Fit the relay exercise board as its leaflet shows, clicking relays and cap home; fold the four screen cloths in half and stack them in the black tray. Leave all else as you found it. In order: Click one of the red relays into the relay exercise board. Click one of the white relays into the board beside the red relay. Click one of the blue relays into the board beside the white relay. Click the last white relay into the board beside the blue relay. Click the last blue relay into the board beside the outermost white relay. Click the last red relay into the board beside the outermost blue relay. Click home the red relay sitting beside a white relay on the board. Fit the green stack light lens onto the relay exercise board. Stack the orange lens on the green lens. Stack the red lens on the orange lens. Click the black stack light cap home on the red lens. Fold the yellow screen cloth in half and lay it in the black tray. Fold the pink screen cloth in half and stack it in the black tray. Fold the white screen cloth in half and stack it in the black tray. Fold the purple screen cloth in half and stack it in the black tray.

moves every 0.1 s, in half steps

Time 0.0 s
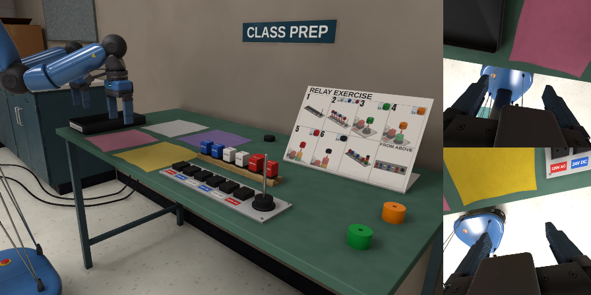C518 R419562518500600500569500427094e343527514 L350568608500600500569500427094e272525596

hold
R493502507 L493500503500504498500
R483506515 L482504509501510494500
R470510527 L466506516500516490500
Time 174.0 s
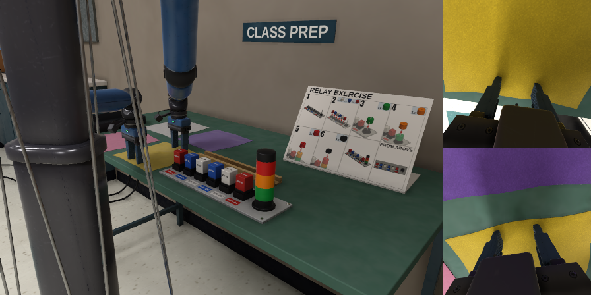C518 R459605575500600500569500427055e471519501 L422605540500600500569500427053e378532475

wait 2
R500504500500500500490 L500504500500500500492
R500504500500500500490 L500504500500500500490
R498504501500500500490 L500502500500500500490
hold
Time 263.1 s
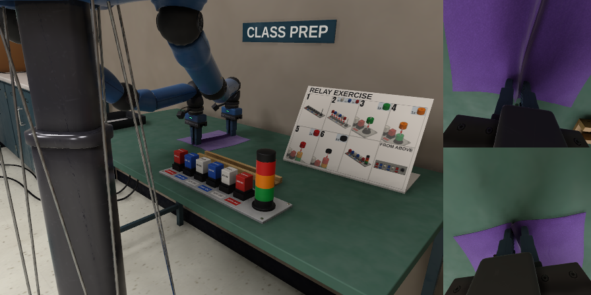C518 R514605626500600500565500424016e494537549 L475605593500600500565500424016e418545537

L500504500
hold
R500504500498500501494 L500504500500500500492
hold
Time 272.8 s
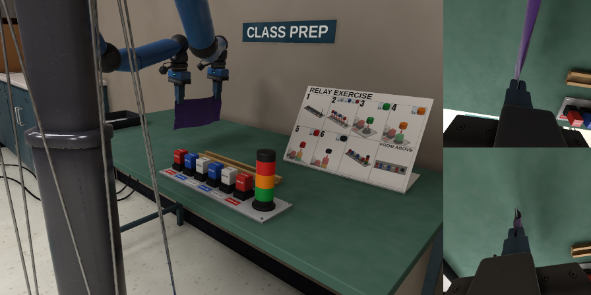C518 R495561626496600504565505425003e485501544 L457561592497600504566505425002e406512530

R443502499505498503500 L443502496504498505500
R442502497 L443502496504498505500
R442500497502498503500 L441500496
R440500499504498505500 L442502494502500503500
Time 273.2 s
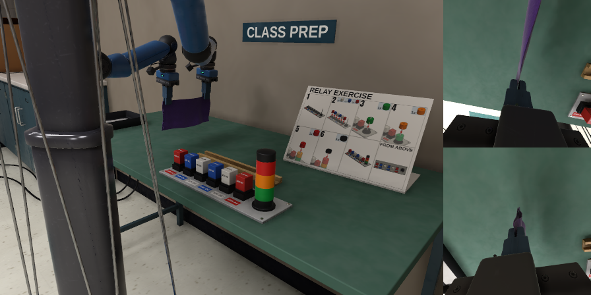C518 R483562625494600506566509426003e480505542 L444561591494600507566509426002e398518526

R442500497505500503500 L443502496504498505500
R442500497505498503500 L443500496504498505500
R442502497504498505500 L443500496504498505500
R442502497 L443502496504500505500
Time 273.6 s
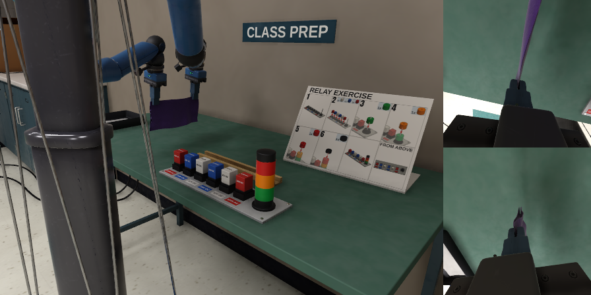C518 R470562625491599510567513427003e475507539 L432561590491599509567513427002e392523522

R442500497502500503500 L443502496504500505500
R442500497505498503500 L443500496504498505500
R442502497505498503500 L443500496504498505500
R442502497504498505500 L443502496504498505500
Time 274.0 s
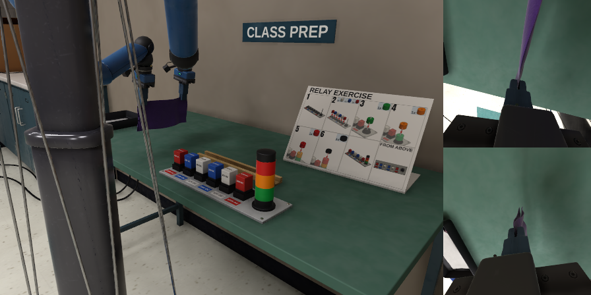C518 R457562624489599512567516428003e470509538 L419562589488599512567517428002e386526517

R440500499504498505500 L443502496504498505500
R445500498505500503500 L446500496
R455500497 L455500497502500503500
R469500499502498503500 L468500498
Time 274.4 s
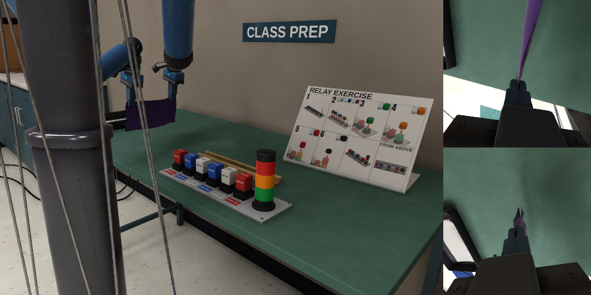C518 R445563624487598515567520428003e465509536 L408562589486598514567520429002e381528513

R484500500 L483500498
L497500500501500502500
hold
hold
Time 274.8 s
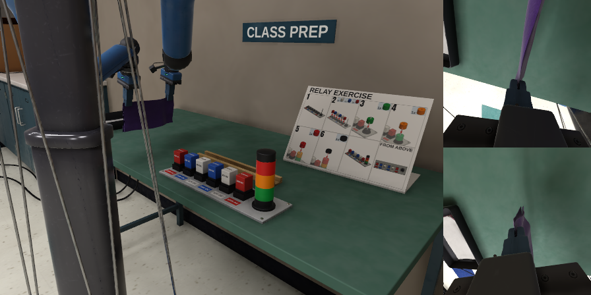C518 R443563624485598515567521429003e465509536 L406562589485598515567521429002e380529512

hold
hold
hold
B502503500
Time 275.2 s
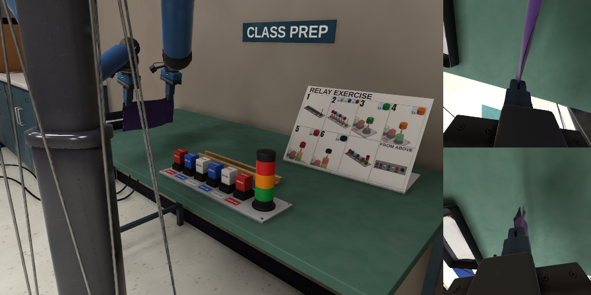C518 R443563624485598515567521429003e465509536 L406562589485598515567521429002e380529512

B506508500
B510514500
B514519500
R494502505499500498500 B518523500
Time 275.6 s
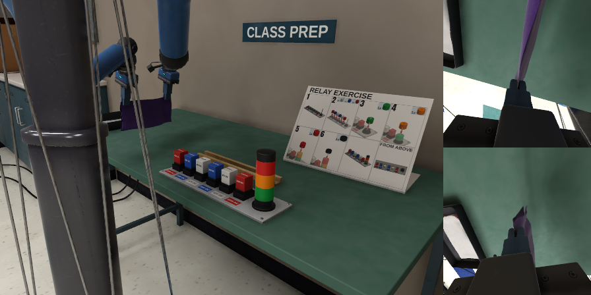C518 R438562628485598516567522429003e460509541 L401562593485598515567521429002e375529516

B521528500
B524532500
B526535500
B529538501
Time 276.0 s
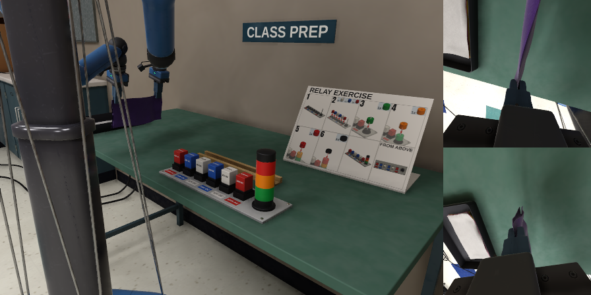C518 R425563640486598515567521429003e447509553 L388562605485598515567521429002e362529528

B530541500
B532543500
B533545500
B534545500
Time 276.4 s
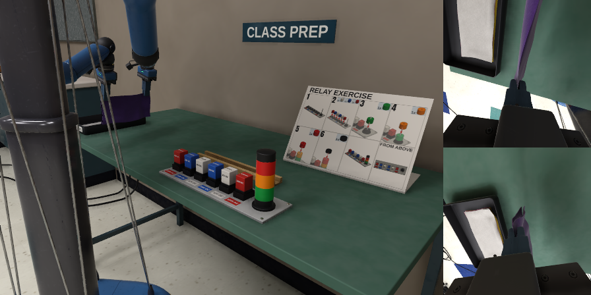C518 R408563656486598515567521429003e430509569 L371562621485598515567521429002e345529544

B534545500
B533544501
B532543500
B531542500
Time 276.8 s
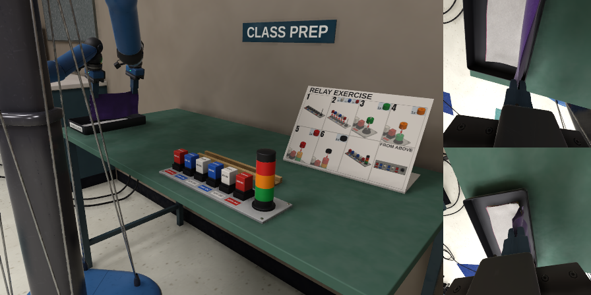C518 R390563673486598515568521429003e412509585 L352562638485598515567521429002e327529561

B529539500
B527536500
B525533500
B522529500
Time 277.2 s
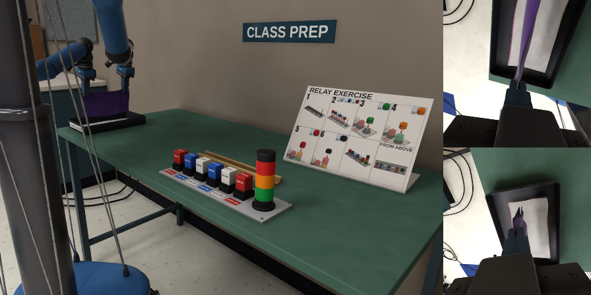C518 R374563687486598515568520429003e397509599 L337562652485598514567521429002e312529575

B518524500
B514519500
B511515500
B507510500
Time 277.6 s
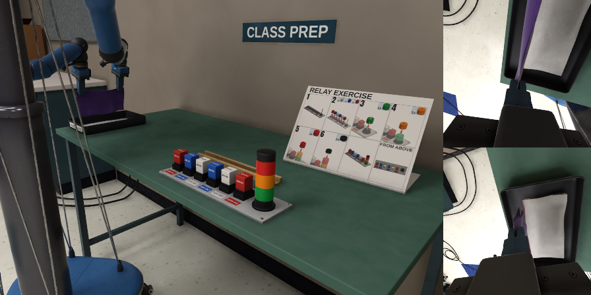C518 R366563695486598515568520429003e388509607 L329562659485598514567521429002e304529582

B503504500
hold
hold
hold
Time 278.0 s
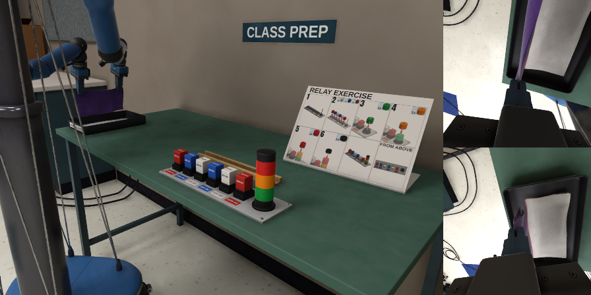C518 R366563695486598515568521429003e387509608 L328562660485598515567521429002e303529583

hold
hold
hold
hold
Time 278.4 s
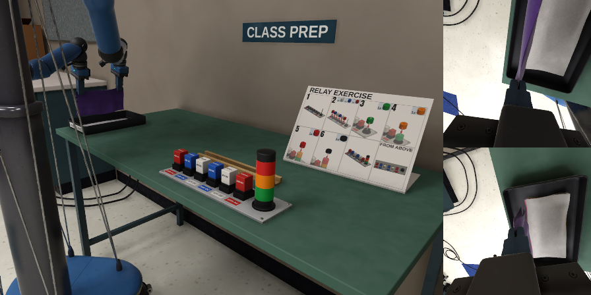C518 R365563695486598515568521429003e387509608 L328562660485598515567521429002e303529583

hold
hold
hold
hold
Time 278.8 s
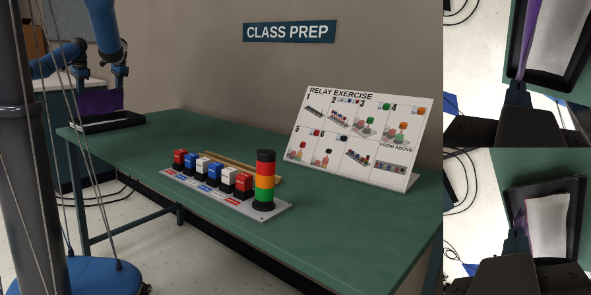C518 R366563695486598515568521429003e387509608 L329562660485598515567521429002e303529583

R497504505502500503500 L497504505502500503500
R493508511505500503500 L493510511505500503500
R491512515508500507500 L491514515508500507500
R490516516509500508500 L489518519509500508500
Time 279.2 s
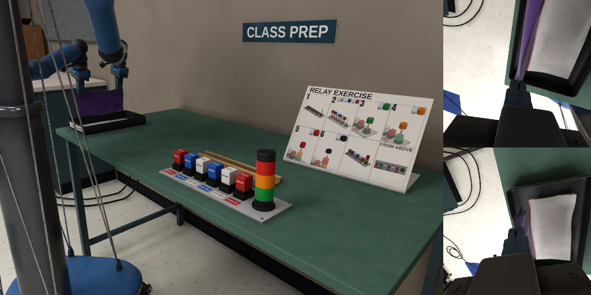C518 R364564697483597518567525430003e388509608 L327564662482597518566525430002e303529583

R493522513509500508500 L491524515511500507500
R496526511509500508500 L493528511511500507500
R500528503506502508500 L500528503508500507500
R505528493505500506500 L507528492507500505500
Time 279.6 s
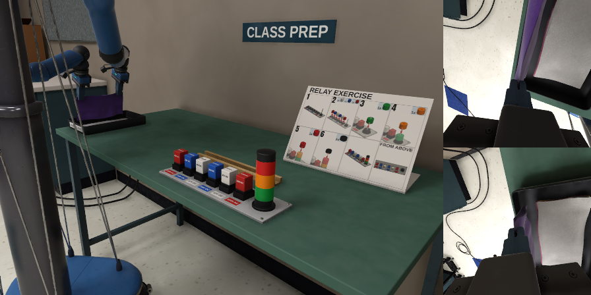C518 R363570700477594524565533431003e389510607 L326570664477594524565533431002e302529581

R512526486505500503500 L512526486505500503500
R518522481505500503500 L518524481504500505500
R520520480507500505500 L518522478504500505500
R520522480507500505500 L520522480505500503500
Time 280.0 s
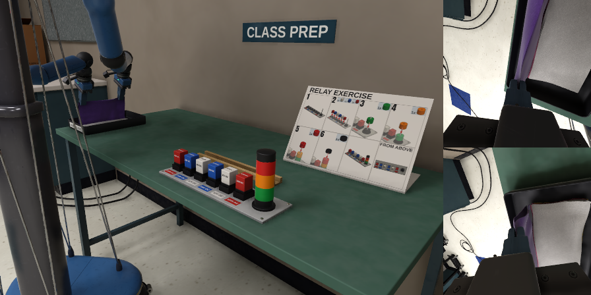C518 R367575696474593528564538433003e391515601 L329576661474593527564538433002e302530577

R520524480504500505500 L518522481505500503500
R516524482504500505500 L518524481505500503500
R516526482507500505500 L518526481504500505500
R518526481507500505500 L518524481505500506500
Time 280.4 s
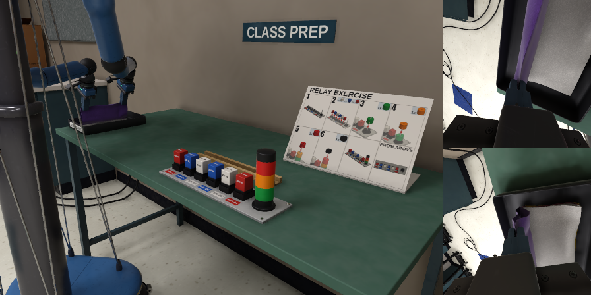C518 R371581692471590531562543434003e394520594 L333581656471591531562542434002e302530575

R518524481 L518522481
R520524480502500503500 L518524478504500502500
R518524478502500503500 L520524480
R518522481504500502500 L520524480502500503500
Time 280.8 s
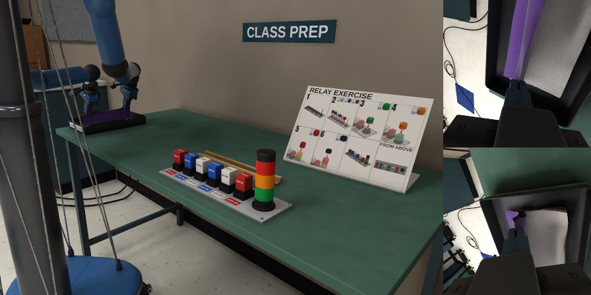C518 R375587687468589533561546435003e396523589 L338587652469589533561546436002e303531573

R520524480 L518524481
R520524480502500503500 L518524481502500503500
R520524480504500505500 L520522480504500502500
R520524480 L520522480504502502500
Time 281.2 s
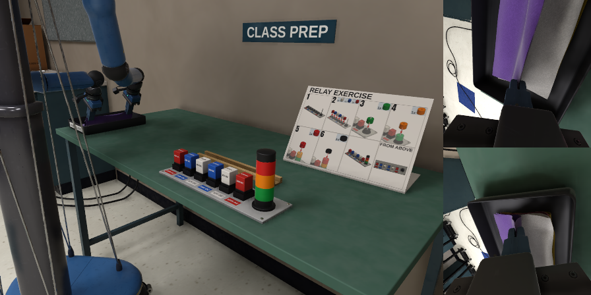C518 R379592683466587535560549437003e398525584 L342592648467587535560549437002e304531572

R520522477501500502500 L518522478
R520518480501500502500 L520520477501500502500
R516514482 L518514481
R512510486 L513508487
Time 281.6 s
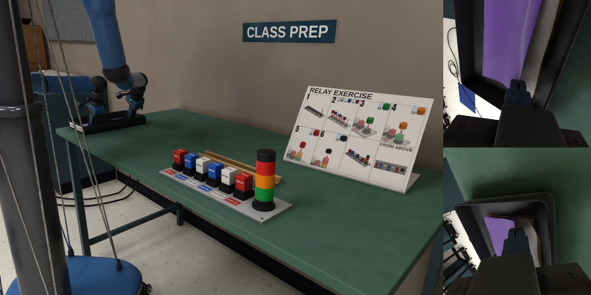C518 R383596678465587536560550437003e399527580 L346596643466586537559550437002e306530571

R507504492 L507504492
hold
hold
hold
R500500500
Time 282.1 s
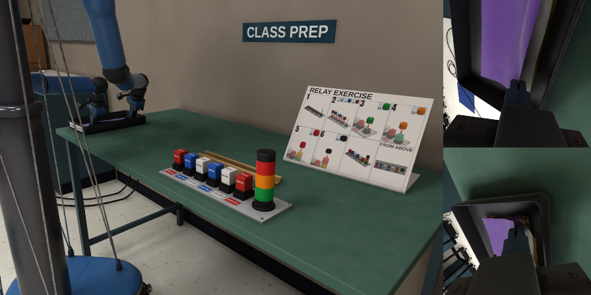C518 R384597678466587536560550437003e400527579 L347597642466587536559550437002e306530571

hold
L502498499
hold
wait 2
R498498501501500502519 L498498501500500500520
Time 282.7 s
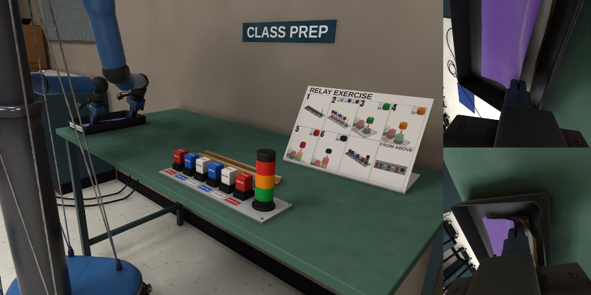C518 R384597678465587536560550437003e400527579 L347597642466587536559550437002e306530571

R497496502 L497496505
R494494505 L495496507
R493492508 L495494507
R497492502 L497490502
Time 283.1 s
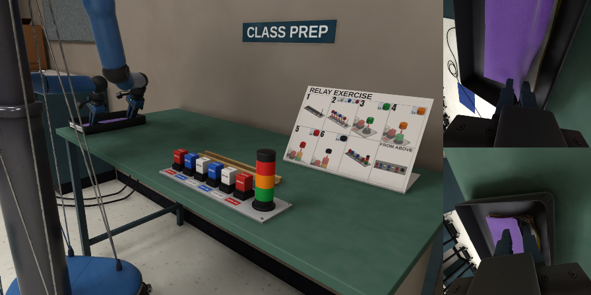C518 R383596679465586536559550437022e399527580 L346596643466587536559550437022e306530572

R502488496 L500486497
R507480492 L507480492
R511474489500500500506 L510474487501500502506
R513466485 L513466485
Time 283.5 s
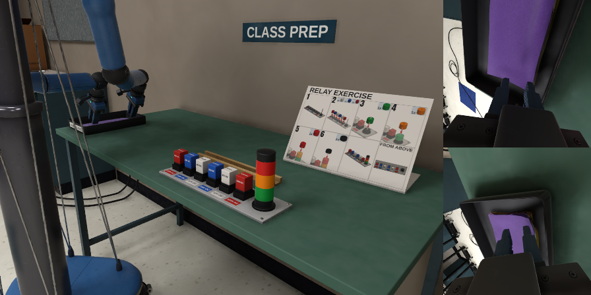C518 R385591677465586536559550437022e400528577 L347591641465586537559550437028e305531571

R516458482502502499518 L516460482500500500512
R518454481502502496500 L521454481500502497500
R521450481503504495536 L522450480503504495517
R522446480505506493500 L521446478506504495500
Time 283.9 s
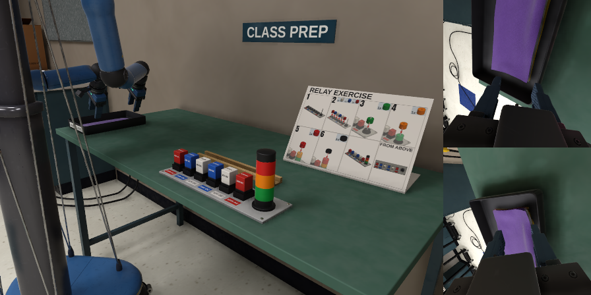C518 R389580673469587539559550437055e400530571 L352580637469587539559550437057e305531569

R524444479508504494529 L521444478508504494521
R524444479508504494500 L524442479507506492500
R524444479505506493518 L524444479505506493518
R522448480505506493500 L522448480506504495500
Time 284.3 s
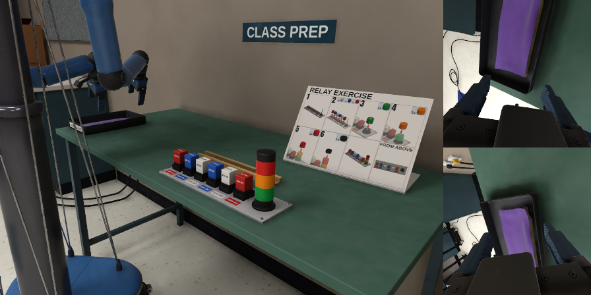C518 R394568668475586545559550437090e400531564 L357568632475586545559550437090e304531567

R519454482505504493504 L520452484506504495505
R516462488503502495500 L517462486503504495500
R511474491503502498500 L510474490
R506486495502502499500 L505488496502500499500
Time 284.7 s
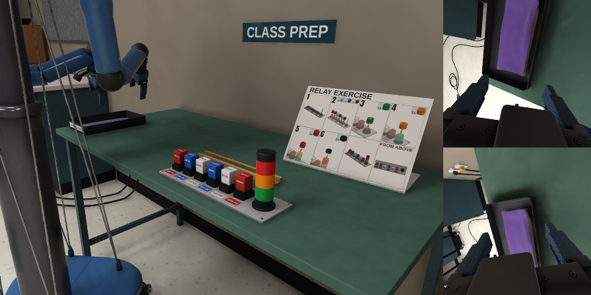C518 R397560665478585548559550437094e400532561 L360560630479585547559550437094e305531566

R502496499 L502496499
hold
hold
hold
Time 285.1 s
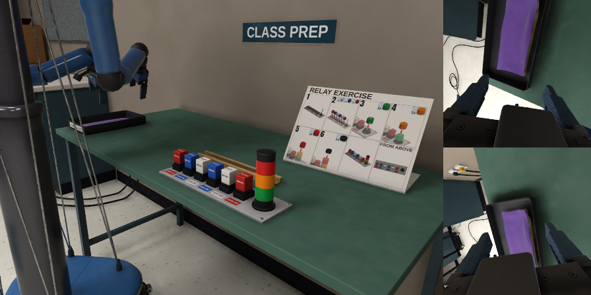C518 R398560665479585548559550437094e400532561 L361560630479585548560550437094e305531566

L500500500
hold
hold
hold
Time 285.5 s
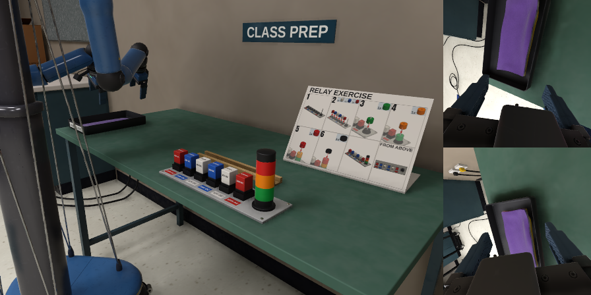C518 R398560665479585548559550437094e400532561 L361560630478585548560550437094e305531566

done
